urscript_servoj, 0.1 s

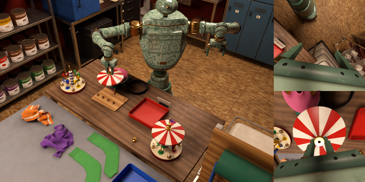R joints 84 78 -73 107 131 -120 93, 405 -434 240, 0 0 -100, 41 91 0, 31. L joints 118 79 -88 125 160 -137 101, 326 357 342, 0 0 -100, 0 100 0, 110. Torso joints 399. Base. Camera 1913 -277 1352, -76 2 -65, 3 100 1
servoj([1.4727, 1.3688, -1.2793, 1.8611, 2.2807, -2.0881, 1.6222]) # right
rq_move(184) # right
servoj([2.0554, 1.3862, -1.5382, 2.1842, 2.8009, -2.3972, 1.7568]) # left
rq_move(0) # left
set_torso([0.399])
set_base([0.000, 0.000, 0.0000])

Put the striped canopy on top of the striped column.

servoj([1.4759, 1.4876, -1.2459, 1.7851, 2.3349, -2.1432, 1.4437]) # right
rq_move(254) # right
